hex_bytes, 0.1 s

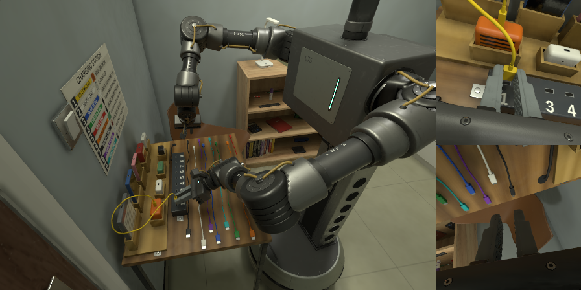R -163 595 832, -13 87 47, -99 -9 -12, 16. L -170 653 496, -85 51 -12, -14 0 99, 15. Base. Camera 728, -3 63 77, 100 4 0

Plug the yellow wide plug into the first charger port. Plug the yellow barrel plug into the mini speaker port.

7BE7DA84883480B7B2DB57FA8047FA80480C7FCFFF800800800
